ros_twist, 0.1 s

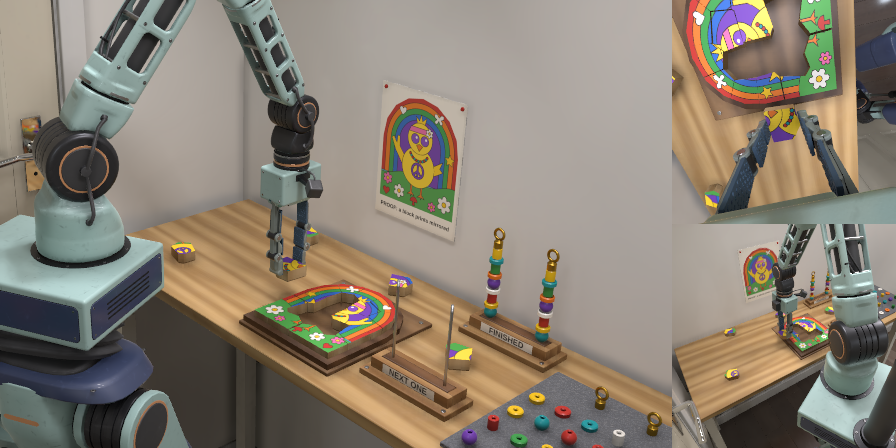R 363 -209 92, 0 1 -100, -92 39 0, 44. Base. Camera -1116 -807 848, 87 30 -39, 34 -94 4

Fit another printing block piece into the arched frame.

twist: {linear: {x: -0.080, y: -0.208, z: -0.015}, angular: {x: -0.01, y: -0.01, z: 0.10}}
gripper: {position: 0.040}
cmd_vel: {linear: {x: 0.000, y: 0.000}, angular: {z: 0.00}}
